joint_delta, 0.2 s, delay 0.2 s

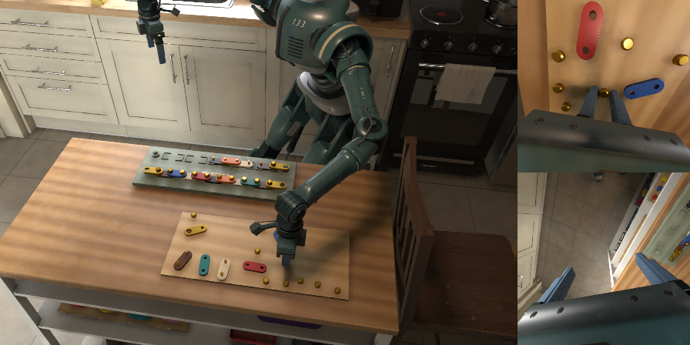R joints 112 33 -99 79 -73 97 -135, 525 -185 269, 0 0 -100, 0 100 0, 110. L joints 60 69 -67 59 -96 80 -48, 452 592 23, 1 0 -100, -59 -81 0, 24. Torso joints 385. Base. Camera 838 1180 1043, -32 -63 -71, -89 46 0

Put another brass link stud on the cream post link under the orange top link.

L500500500500500500500478 B500500500
